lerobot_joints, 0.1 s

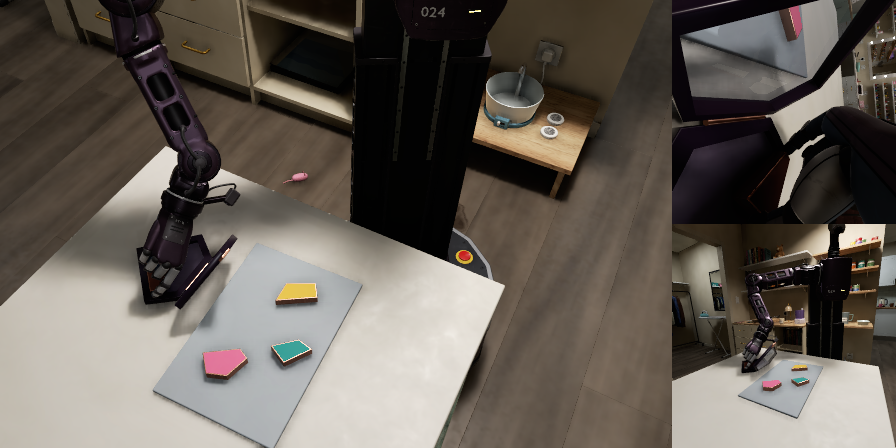R joints 66 81 -123 105 -9 -48 82, 364 -470 23, 2 -53 -85, 100 4 0, 40, tips 13 4 104, 13 76 105, 5 37 55, -8 35 49, -18 34 45. Torso joints 729. Base. Camera 957 -199 855, -64 2 -77, 3 100 0
{"j1.pos": 66.0, "j2.pos": 80.6, "j3.pos": -123.2, "j4.pos": 104.6, "j5.pos": -9.0, "j6.pos": -47.5, "j7.pos": 82.0, "grip.pos": 49, "thumb_x.pos": 13.0, "thumb_y.pos": 4.2, "thumb_z.pos": 104.4, "index_x.pos": 12.8, "index_y.pos": 76.2, "index_z.pos": 105.2, "middle_x.pos": 5.4, "middle_y.pos": 37.1, "middle_z.pos": 55.0, "ring_x.pos": -8.1, "ring_y.pos": 35.3, "ring_z.pos": 48.9, "little_x.pos": -18.2, "little_y.pos": 34.3, "little_z.pos": 44.6, "t1.pos": 729.3, "forward.pos": 0.0, "left.pos": 0.0, "turn_left.pos": 0.0}

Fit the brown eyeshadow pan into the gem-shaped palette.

{"j1.pos": 68.2, "j2.pos": 84.2, "j3.pos": -122.3, "j4.pos": 107.4, "j5.pos": -8.6, "j6.pos": -44.5, "j7.pos": 77.0, "grip.pos": 52, "thumb_x.pos": 12.6, "thumb_y.pos": 3.1, "thumb_z.pos": 104.4, "index_x.pos": 12.8, "index_y.pos": 77.1, "index_z.pos": 105.2, "middle_x.pos": 5.3, "middle_y.pos": 37.1, "middle_z.pos": 55.4, "ring_x.pos": -8.1, "ring_y.pos": 35.4, "ring_z.pos": 48.7, "little_x.pos": -18.0, "little_y.pos": 34.3, "little_z.pos": 44.6, "t1.pos": 729.3, "forward.pos": -0.1, "left.pos": -0.1, "turn_left.pos": 0.0}
